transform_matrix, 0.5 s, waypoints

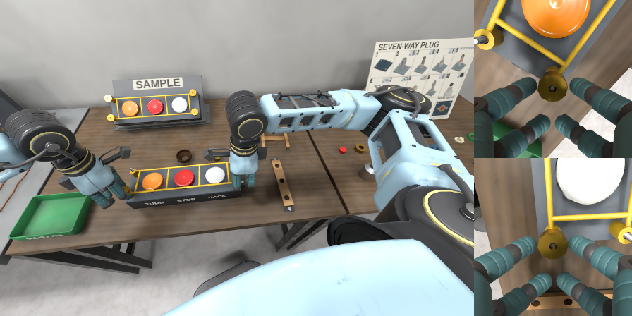R 342 -146 95, 0 0 -100, 94 -34 0, 28, tips 18 -22 131, 19 22 131, -19 11 128, -19 -9 127. L 434 175 95, 0 -1 -100, -96 -27 0, 28, tips 19 22 131, 19 -22 131, -19 -10 127, -19 10 127. Base. Camera 121 -30 525, 54 -24 -80, -41 -91 0
right matrix: 0.341 0.940 0.002 0.342 0.940 -0.341 0.000 -0.146 0.000 0.002 -1.000 0.095; gripper: 0.028; thumb: 0.018 -0.022 0.131; index: 0.019 0.022 0.131; middle: -0.019 0.011 0.128; ring: -0.019 -0.009 0.127
left matrix: 0.268 -0.963 0.000 0.434 -0.963 -0.268 -0.006 0.175 0.006 0.002 -1.000 0.095; gripper: 0.028; thumb: 0.019 0.022 0.131; index: 0.019 -0.022 0.131; middle: -0.019 -0.010 0.127; ring: -0.019 0.010 0.127
base: 0.000 0.000 0.000

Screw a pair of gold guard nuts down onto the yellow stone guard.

right matrix: -0.859 0.512 -0.002 0.364 0.512 0.859 0.001 -0.138 0.003 -0.001 -1.000 0.095; gripper: 0.033; thumb: 0.018 -0.025 0.131; index: 0.019 0.025 0.131; middle: -0.019 0.024 0.131; ring: -0.019 -0.023 0.131
left matrix: 0.997 0.083 0.003 0.421 0.083 -0.997 0.000 0.156 0.003 0.000 -1.000 0.095; gripper: 0.034; thumb: 0.019 0.025 0.131; index: 0.019 -0.025 0.131; middle: -0.019 -0.024 0.131; ring: -0.019 0.023 0.131
base: 0.000 0.000 -0.001
